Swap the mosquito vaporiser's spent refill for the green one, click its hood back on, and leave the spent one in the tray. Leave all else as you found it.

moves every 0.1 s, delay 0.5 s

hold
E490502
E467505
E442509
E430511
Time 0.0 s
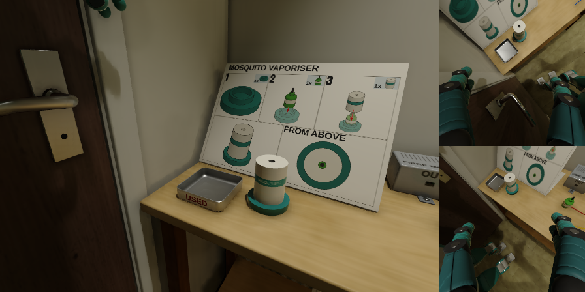C521 R550498269475573564597513522126t500425646i512574647m488574647e610500193 L469482317534590528533516407126t500575645i512426647m488426647e516436268 E538521

E441510
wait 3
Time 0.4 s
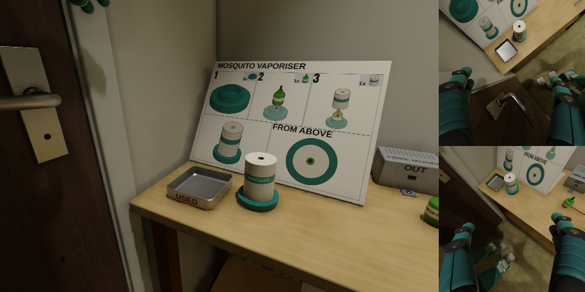C522 R545498274469573560594513533126t500425646i512574647m488574647e613500206 L459482313530590531543516411126t500575645i512426647m488426647e512435270 E532522

hold
hold
hold
hold
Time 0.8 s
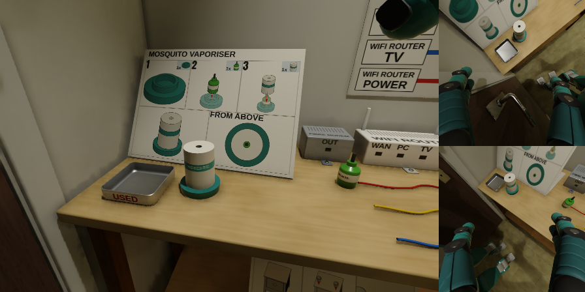C524 R535497282457573553585513551126t500425646i512574647m488574647e615499229 L443481303524590537560516422126t500575645i512426647m488426647e503435271 E520524

R500502503499500500500t500508500i500492500m500492500 L507485505503500502500t500492500i500509500m500509500e507494484
R500504506498499500500t500512500i500488500m500488500 L515469511507500504500t500488500i500512500m500512500e513494472
R501505507497499501500t500511500i500489500m500489500 L520459514510500505500t500489500i500511500m500511500e516499469
R501506509497499501500t500509499i500490499m500490499 L522455516511500505500t500491500i500511500m500511500e516503471
R501506511497499500500t500507500i500489500m500489500 L522453517512499506500t500493500i500511500m500511500e513505473
R502506511496498500500t500506500i500489500m500489500 L521454517512497506500t500494500i500511500m500511500e511510481
